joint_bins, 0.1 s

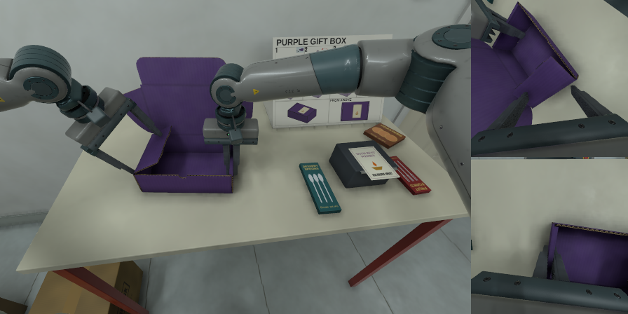R joints 102 4 -103 95 -79 77 -100, 535 95 18, 1 0 -100, -15 99 0, 9. L joints 102 76 -91 133 -91 75 -53, 499 329 90, 33 -21 -92, -86 33 -38, 111. Torso joints 548. Base. Head 10 45. Camera 133 16 476, 70 12 -70, 17 -99 0

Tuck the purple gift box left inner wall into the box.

128 128 128 128 128 128 128 12 126 119 125 120 133 137 129 220 128 128 128 128 128 128
